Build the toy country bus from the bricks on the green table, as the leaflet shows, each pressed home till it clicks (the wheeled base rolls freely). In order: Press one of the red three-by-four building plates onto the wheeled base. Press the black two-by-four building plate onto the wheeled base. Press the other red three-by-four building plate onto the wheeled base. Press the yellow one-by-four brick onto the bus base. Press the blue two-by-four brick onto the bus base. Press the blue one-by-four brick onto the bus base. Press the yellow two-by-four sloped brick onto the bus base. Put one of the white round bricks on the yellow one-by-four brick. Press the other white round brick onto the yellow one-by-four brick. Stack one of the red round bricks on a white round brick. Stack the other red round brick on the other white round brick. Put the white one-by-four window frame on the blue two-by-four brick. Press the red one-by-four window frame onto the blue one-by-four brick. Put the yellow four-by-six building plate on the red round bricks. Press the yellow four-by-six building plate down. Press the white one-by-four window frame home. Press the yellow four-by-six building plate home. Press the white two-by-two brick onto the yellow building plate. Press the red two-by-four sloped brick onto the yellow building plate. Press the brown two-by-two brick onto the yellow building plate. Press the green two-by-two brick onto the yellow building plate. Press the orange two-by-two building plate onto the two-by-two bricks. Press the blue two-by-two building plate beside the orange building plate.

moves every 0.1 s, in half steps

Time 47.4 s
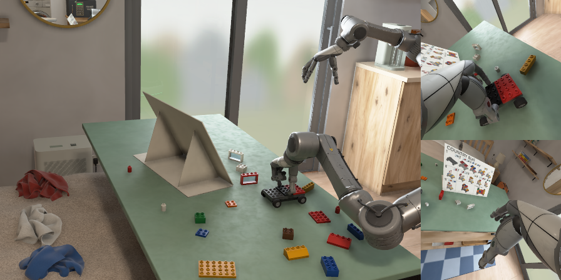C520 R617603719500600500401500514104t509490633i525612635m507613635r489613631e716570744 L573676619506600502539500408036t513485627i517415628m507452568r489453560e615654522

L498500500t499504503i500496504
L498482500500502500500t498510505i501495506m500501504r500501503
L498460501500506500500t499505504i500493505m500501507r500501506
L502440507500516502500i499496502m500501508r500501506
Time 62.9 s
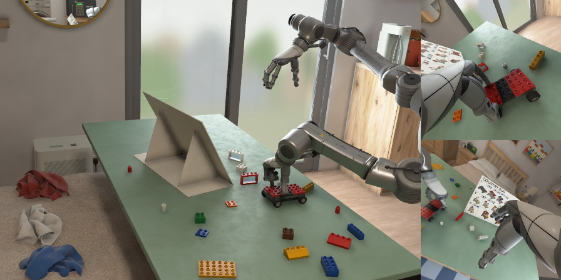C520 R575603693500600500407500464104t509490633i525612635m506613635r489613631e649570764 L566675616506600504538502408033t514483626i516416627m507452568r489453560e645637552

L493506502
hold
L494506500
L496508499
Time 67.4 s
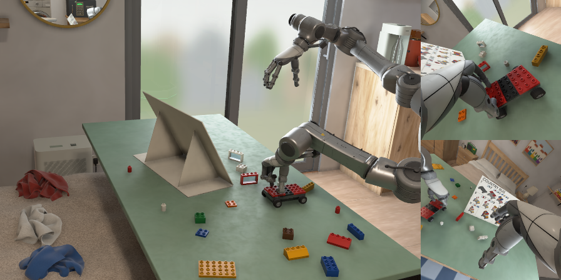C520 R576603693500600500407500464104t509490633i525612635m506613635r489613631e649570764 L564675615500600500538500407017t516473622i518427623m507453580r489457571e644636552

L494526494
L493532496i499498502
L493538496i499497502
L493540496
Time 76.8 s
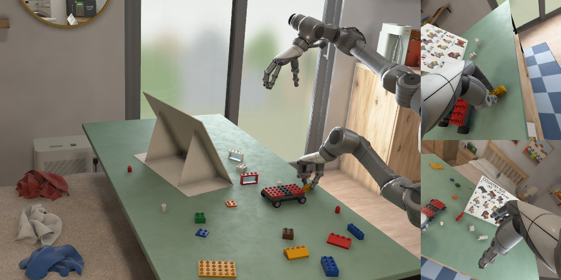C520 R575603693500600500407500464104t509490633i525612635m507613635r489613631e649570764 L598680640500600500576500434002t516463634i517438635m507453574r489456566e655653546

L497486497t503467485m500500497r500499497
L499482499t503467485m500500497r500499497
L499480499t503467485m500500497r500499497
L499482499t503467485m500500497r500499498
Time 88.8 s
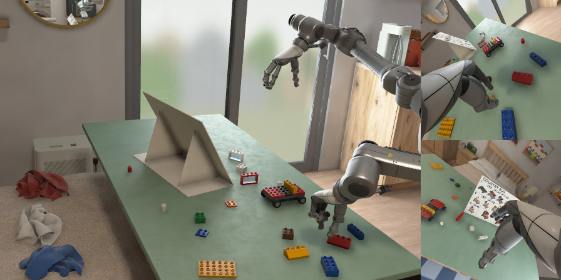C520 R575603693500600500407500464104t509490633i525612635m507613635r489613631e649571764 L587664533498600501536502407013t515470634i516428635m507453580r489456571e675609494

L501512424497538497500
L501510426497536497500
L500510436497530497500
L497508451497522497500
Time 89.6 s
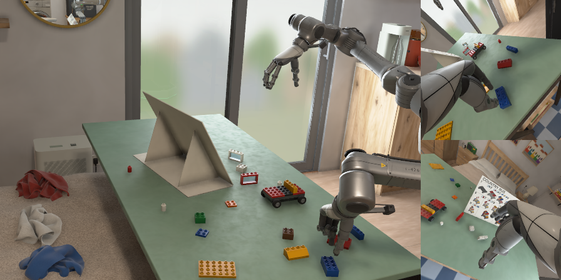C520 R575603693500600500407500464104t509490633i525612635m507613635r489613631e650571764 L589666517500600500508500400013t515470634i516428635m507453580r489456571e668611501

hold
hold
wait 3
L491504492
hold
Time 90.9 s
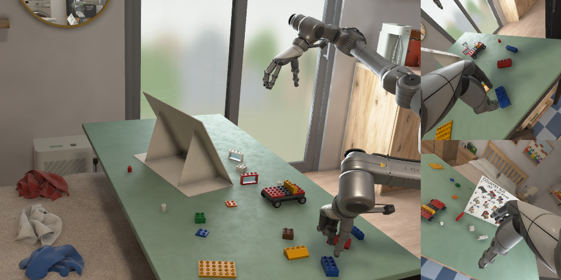C520 R575603693500600500407500464104t509490633i525612635m506613635r489613631e650571764 L589666517500600500508500400023t514477635i516422636m507453580r489456571e667611501

Lt498510500i500489500
Lt498511500i500489500
Lt498511499i500490500
Lt499508499i500492500
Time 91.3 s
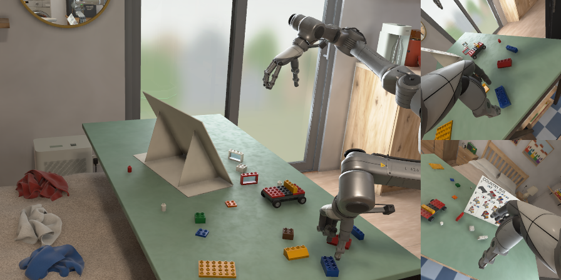C520 R575603693500600500407500464104t509490633i525612635m507613635r489613631e650571764 L589666517500600500508500400043t512490634i516408636m507453580r489456571e667611501

hold
hold
Lt500501500
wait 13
L493514499501502501500
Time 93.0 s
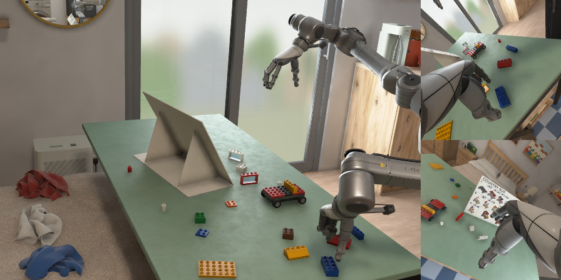C520 R575603693500600500407500464104t509490633i525612635m507613635r489613631e650571764 L589666517500600500508500400050t511495634i516403636m507453580r489456571e667611501

L495534509501506501500
L495552511500508500500e525508482
L493566504500508500500e518512487
L493564499500506500500
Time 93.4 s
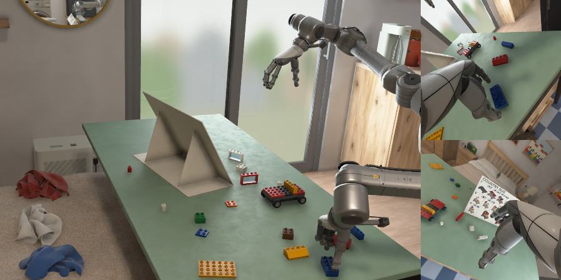C520 R575603693500600500407500464104t509490633i525612635m507613635r489613631e650570764 L589677519500600500503500400050t511495634i516403636m507453580r489456571e666615503

L493552496
L491532495
hold
hold
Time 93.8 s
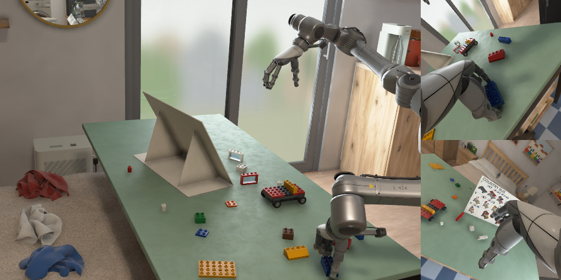C520 R575603693500600500407500464104t509490633i525612635m506613635r489613631e650570764 L589682520500600500502500400050t511495634i516403636m507453580r489456571e665618505

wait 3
Lt501496500i500503500
Lt501494500i500504500
Li500504500
Lt501495501i500504500
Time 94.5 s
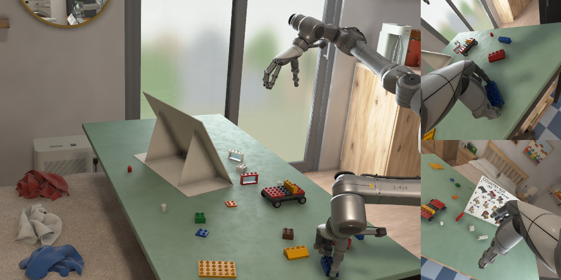C520 R575603693500600500407500464104t509490633i525612635m507613635r489613631e650570764 L589682519500600500502500400043t512490634i516407636m507453580r489456571e665618505

Lt501496501i500504500
Li500504500
Lt500502500i500500499
Lt500490499i501512499m500500499r500500498
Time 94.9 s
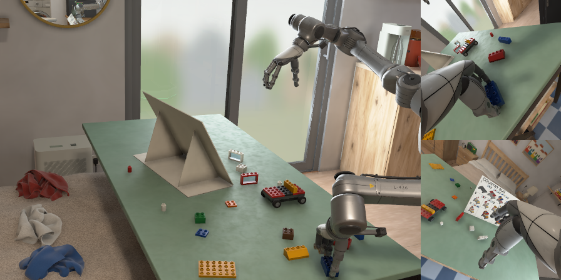C520 R575603693500600500407500464104t509490633i525612635m507613635r489613631e650570764 L589682519500600500502500400040t512488634i516410635m507453580r489456571e665618505

Lt501476496i502525497m500500496r500500497
Lt502466493i503533494r500500497
L493504493t502467493m500500497r500500497
L493502493t503465492i503534492m500500497r500500497
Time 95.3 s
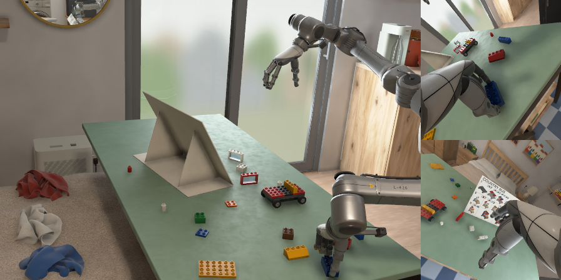C520 R575603693500600500407500464104t509490633i525612635m506613635r489613631e650570764 L589682519500600500502500400037t513486634i517412635m507453576r489456568e665618504

L493496493t503465492m500500497r500500497
L491492495t503465492m500500497r500499497
L491482495t503465492m500500497r500499497
L493466496t503465492m500500497r500499497
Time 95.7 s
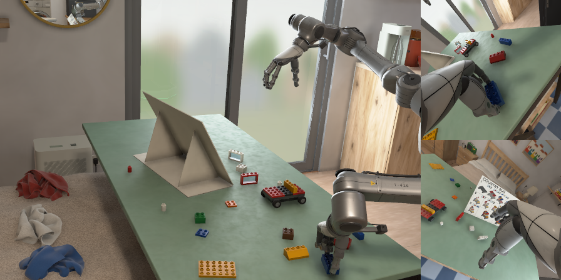C520 R575603693500600500407500464104t509490633i525612635m506613635r489613631e650570764 L589679519500600500502500400037t513485634i516412635m507453572r489455564e665617504

L494444494500496500500t503465491m500500497r500499497
L497426492501488499500t503465491m500499498
L501414482501480499500t502466492m500499498r500499499e558438445
L505412472503474500500t502466492r500499499e564434442
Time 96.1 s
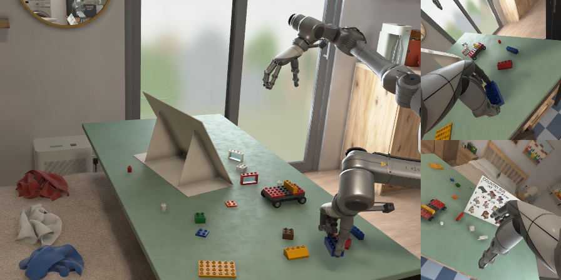C520 R575603693500600500407500464104t509490633i525612635m507613635r489613631e650570764 L590663518500600499510499401037t513485634i516412635m507452568r489454561e669609499

L508422469503474500500t502466492
L506438470501478499500t502465492
L501460479500484500500t502465492
L495484487t502465492
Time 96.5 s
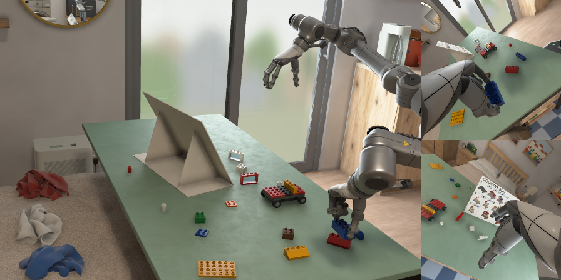C520 R576603693500600500407500464104t509490633i525612635m506613635r489613631e650570764 L592649513500600500526500404037t513485634i516412635m507452568r489454560e676602493

Lt502465492
Lt502465492
Lt502465492
L496504496t502465492 B500498499
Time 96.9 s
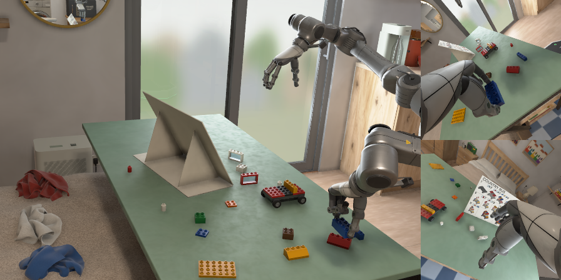C520 R575603693500600500407500464104t509490633i525612635m507613635r489613631e650570764 L592649513500600500527500404037t513485634i516412635m507452568r489454560e676601493

Lt502465492 B498490498
Lt502465492 B496480495
Lt502465492 B493469492
Lt502465492 B491460490
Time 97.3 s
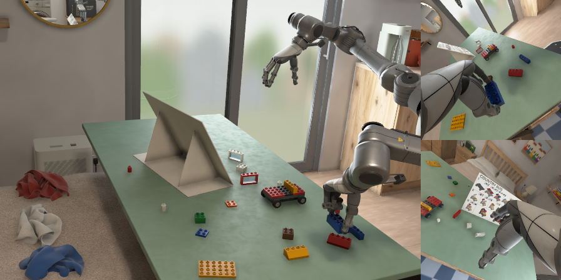C520 R575603702500600501406500465104t509490633i525612635m507613635r489613631e650570773 L589649522500600501526501403037t513485634i516412635m507452568r489454560e673601502

Lt502465492 B489452488
Lt502465492 B488444486
Lt501466492 B487439484
Lt501466492 B485435483
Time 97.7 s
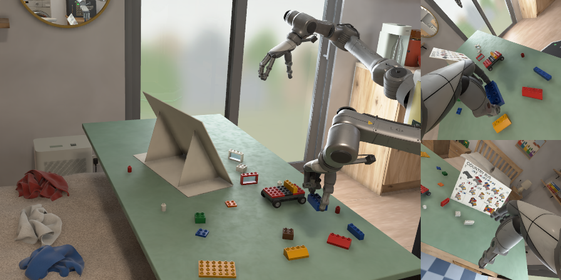C520 R575603727500600500405500468104t509490633i525612635m507613635r489613631e652570799 L582649547500600500522500403037t513485634i516412635m507452568r489454560e664601527

Lt501465492 B485434482
Lt501465492 B485434483
Lt501465492 B485435483
Lt501465492 B487438485
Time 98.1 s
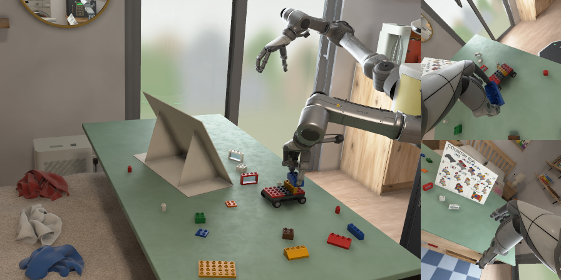C520 R575603765500600500404500473104t509490633i525612635m507613635r489613631e658570831 L574649584500600500517500401037t513485634i516412635m507452568r489454560e655601559

Lt501466492 B489444486
Lt501466492 B490451487
Lt501465492 B491460489
Lt501465492 B493469491
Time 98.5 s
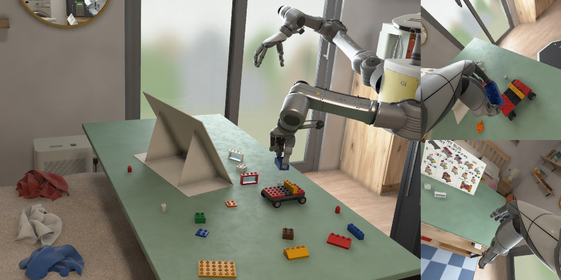C520 R577603797500600500403500477104t509490633i525612635m506613635r489613631e663569856 L568649616500600500513500401037t513485634i516412635m507452568r489454560e654601580

Lt501465492 B497481492
L492504504t501466492 B501491494
Lt501466492
Lt501465492
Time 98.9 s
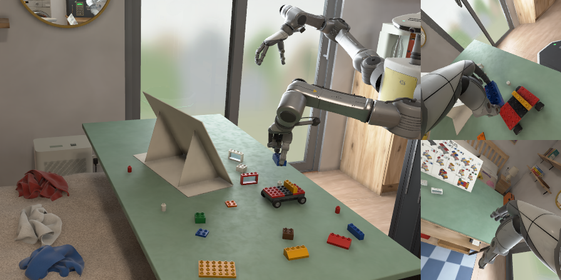C520 R578603803500600500402500478104t509490633i525612635m506613635r489613631e665569862 L567649623500600500512500401037t513485634i516412635m507452568r489454560e651600587

Lt501465492
L501500498t501465492
Lt501466492
Lt500466492
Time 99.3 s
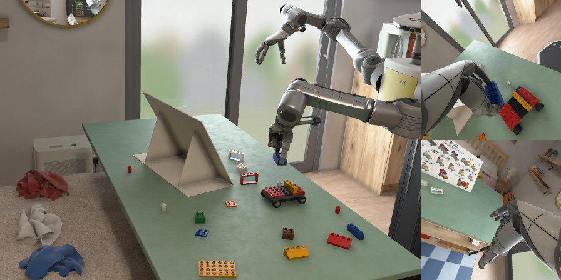C520 R579603804500600500402500478104t509490633i525612635m507613635r489613631e666569862 L567648623500600500512500401037t513485634i516412635m507452568r489454560e651600587

Lt500465492
Lt500465492
Lt500465492
Lt500466492i504535492
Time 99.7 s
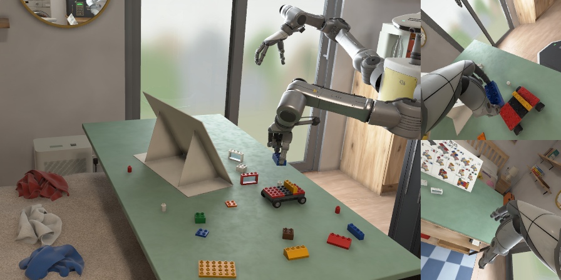C520 R578603804500600500402500478104t509490633i525612635m506613635r489613631e666569862 L567649623500600500512500401037t513485634i516412635m507452568r489454560e651600587

L498506496500498500500t500466492
L498516492500492500500t500465492
L501528484500484500500t500465492
L506540477500478500500t500465492
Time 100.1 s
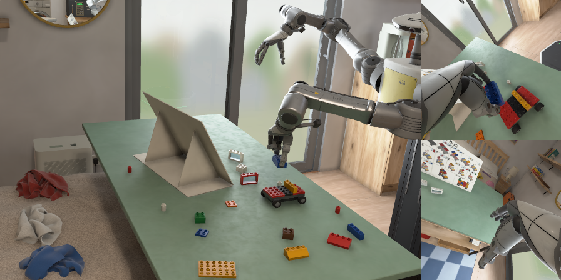C520 R578603804500600500402500478104t509490633i525612635m506613635r489613631e666569862 L567651622500600500518500402037t513485634i517412635m507452568r489454560e653601586

L505548475500474500500t500466492
L505550479500472500500t500466492
L503546482500476500500t500465492
L500540490500486500500t500465492
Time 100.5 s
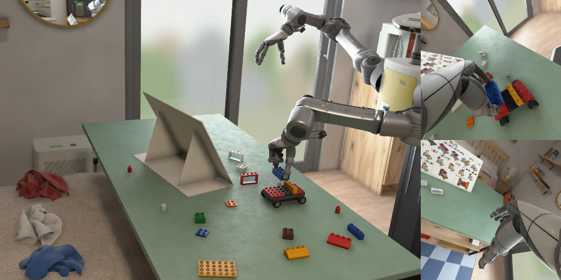C520 R578603803500600500402500478104t509490633i525612635m506613635r489613631e666569862 L569661618500600499536499407037t513485634i517412635m507452568r489454560e659605581

L497532493500494500500t500465492
L498520496t500466492
Lt500466492
Lt500465492
Lt500465492
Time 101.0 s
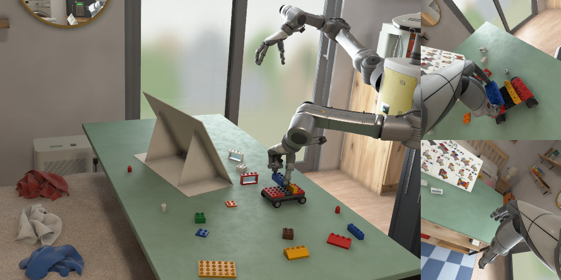C520 R578603804500600500402500478104t509490633i525612635m507613635r489613631e666569862 L568665617500600499539499408037t513485634i517412635m507452568r489454560e660607581

L498504499t500465492
Lt500466492
Lt500466492
Lt500465492
Lt500465492
Lt500465492
Lt500466492
Lt500466492
Lt500465492
Lt500465492
Lt500465492
Lt500466492
Lt500466492
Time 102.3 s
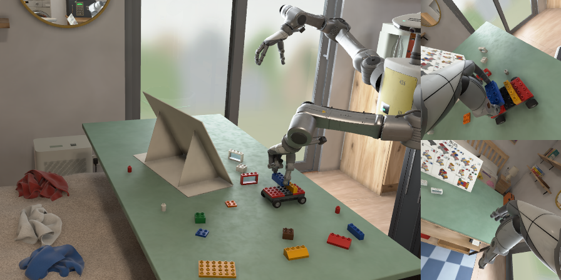C520 R578603804500600500402500478104t509490633i525612635m507613635r489613631e666569862 L569665618500600499539499408037t513485634i517412635m507452568r489454560e660607581

L499502497t500465492
Lt500465492
Lt500465492
Lt500466492
Lt500466492
L499512494502500501500t500465492
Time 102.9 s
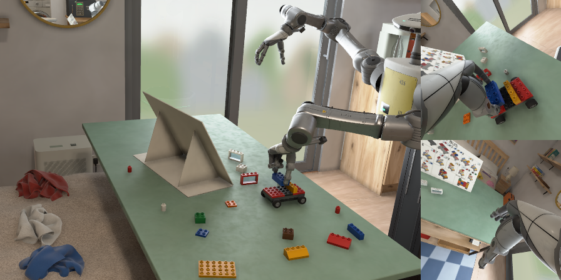C520 R578603804500600500402500478104t509490633i525612635m507613635r489613631e666569862 L569665618500600499539499408037t513485634i517412635m507452568r489454560e660607581

L502524490t500465492e505498496
L502528490502498501500t500465492
L499526494t500466492
L498518496t500466492
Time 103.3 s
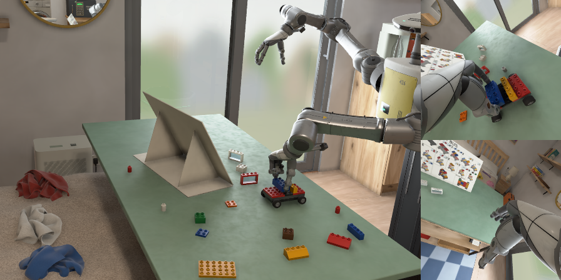C520 R578603803500600500402500478104t509490633i525612635m507613635r489613631e666569862 L569670617499600500539500408037t513485634i517412635m507452568r489454560e661608580

Lt500465492
L497504498t500465492
Lt500465492
Lt500466492
Lt500466492
Lt500465492
Lt500465492
Lt500465492
Lt500466492
Lt500466492
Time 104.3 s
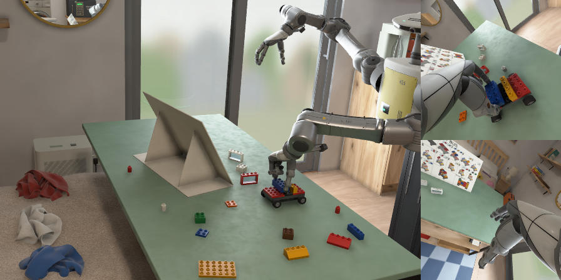C520 R578603804500600500402500478104t509490633i525612635m507613635r489613631e666569862 L569670617499600500539500408037t513485634i517412635m507452568r489454560e661609581

Lt500465492
Lt500465492
Lt500465492
L497506498t500466492
L497510498t500466492
L499510497t500465492
L499508497t500465492
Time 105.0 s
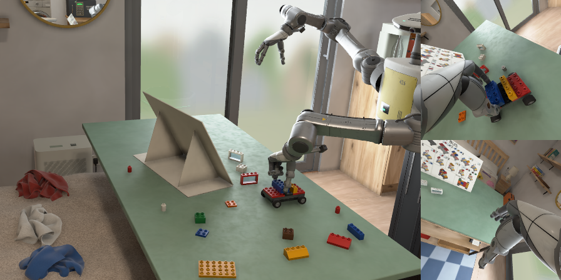C520 R578603804500600500402500478104t509490633i525612635m506613635r489613631e666569862 L569671617499600500539500408037t513485634i517412635m507452568r489454560e661609581

L498508496t500465492
Lt500466492
L499506494t500466492
Lt500465492
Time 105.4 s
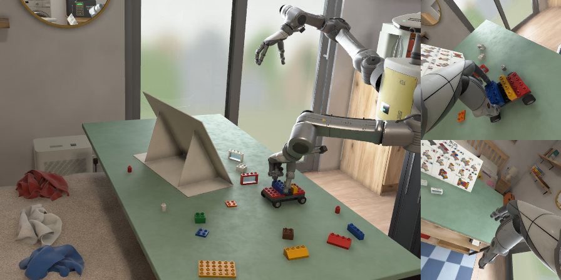C520 R578603804500600500402500478104t509490633i525612635m507613635r489613631e666569862 L569671616499600500539500408037t513485634i517412635m507452568r489454560e661610581

L498504499t500466492
L497504501501502498500t500466492
L496506502t500465492
L496506499t500465492
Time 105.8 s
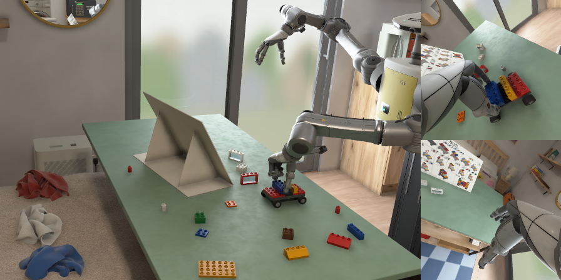C520 R578603804500600500402500478104t509490633i525612635m507613635r489613631e666569862 L569671617500600501539501408037t513486634i517413635m507452568r489454560e660610581

L498506496t500466492i503534492
L498510496t500465492
L499514497t500465492
L499520497t501465492
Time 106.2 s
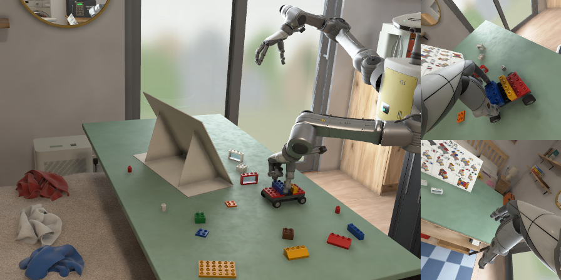C520 R578603804500600500402500478104t509490633i525612635m506613635r489613631e666569862 L569672617500600500539500408037t513486634i516413635m507452568r489454560e660610581

L499528497t501465492
L498534496t501466492
L498536496t501466492
L499534497t503465492
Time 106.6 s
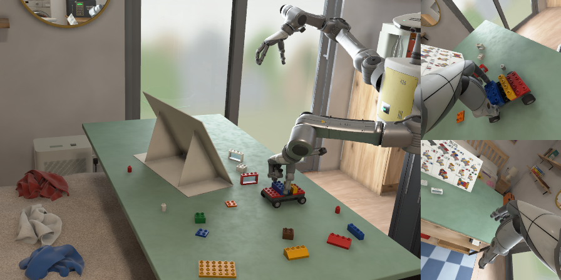C520 R579603804500600500402500478104t509490633i525612635m507613635r489613631e665569862 L569673617499600500539501408037t513486634i516413635m507452568r489454560e660611581

Lt503465492
Lt503465492
Lt503465492
Lt503465492
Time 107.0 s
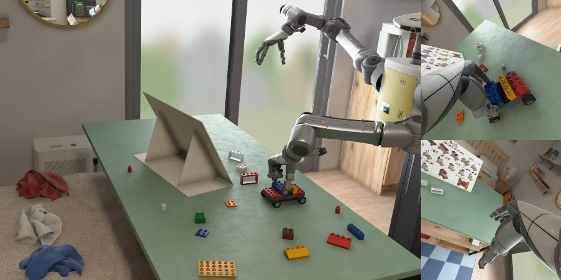C520 R578603804500600500402500478104t509490633i525612635m507613635r489613631e665569862 L569673617499600500539501408038t513486633i516413635m507452568r489454560e660611581

L499530497t503465493
L501522496t503465493
L501516496t503465493
L498510496t503465493
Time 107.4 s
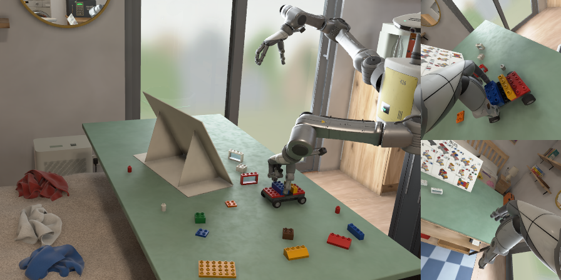C520 R578603804500600500402500478104t509490633i525612635m507613635r489613631e665569862 L569673617499600500539501408038t513486633i516413635m507452568r489454560e660611581

L499506497t503465493
Lt503465492
Lt503465492
Lt503465492
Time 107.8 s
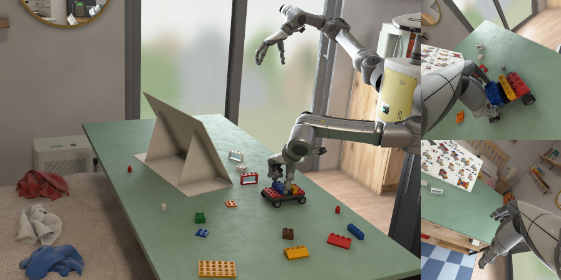C520 R578603804500600500402500478104t509490633i525612635m507613635r489613631e665569862 L569673617500600501539501408038t513486634i516413635m507452568r489454560e660611581

Lt503465492
Lt503465492
Lt503465492
Lt503465492
Lt502472495i503527495
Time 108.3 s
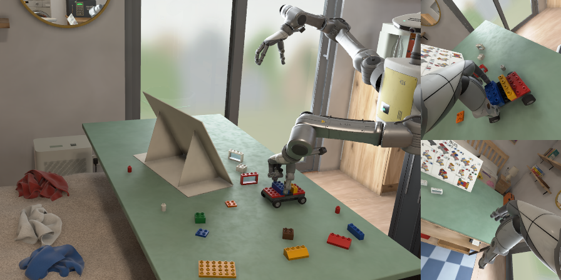C520 R578603804500600500402500478104t509490633i525612635m507613635r489613631e666569862 L569673617500600501539501408038t513486634i516413635m507452568r489454560e660611581

L498506496t501489499i501511499
Lt500501500i499500500
L498506496500500500500i499500500
Lt500501500i500499500
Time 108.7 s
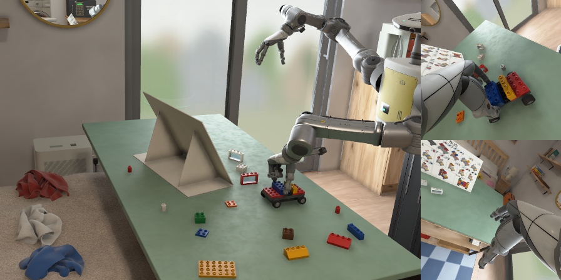C520 R578603804500600500402500478104t509490633i525612635m506613635r489613631e665569862 L569673617500600501539501408041t512488634i516411635m507452568r489454560e660611581

L499504497
L499500497t500502500i501499500
L498482496t499505500i500495500m500501503r500501503
L498462496500498500500i500493500m500501506r500502506
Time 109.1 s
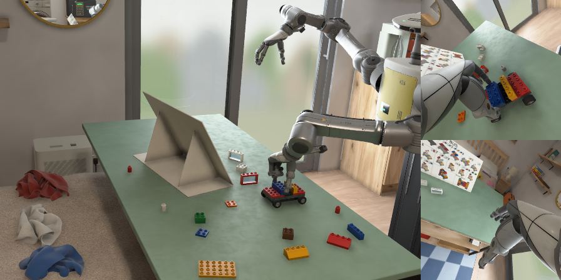C520 R578603803500600500402500478104t509490633i525612635m507613635r489613631e666569862 L569671617500600501539501408044t512491634i516408635m507452569r489454561e660610581

L509454487500488500500i500496500m500500506r500503507e525460481
L523460477500474500500m500500507r500502507e546454469
L537472467500466500500i500501500m500500506
L545486460503464499500r500500503
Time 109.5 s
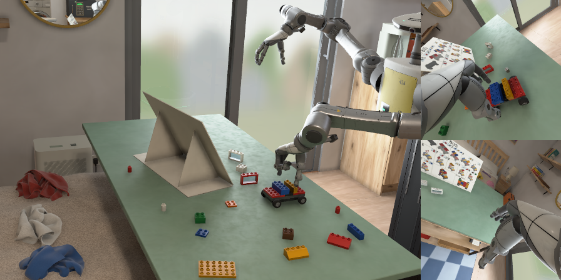C520 R578603804500600500402500478104t509490633i525612635m507613635r489613631e666569862 L574662613499600500553500415049t511494634i516404635m507453578r489457570e669603575

L547496457503464499500m500500502
L545500456500464500500
L547502457500464500500
L548504455500464500500
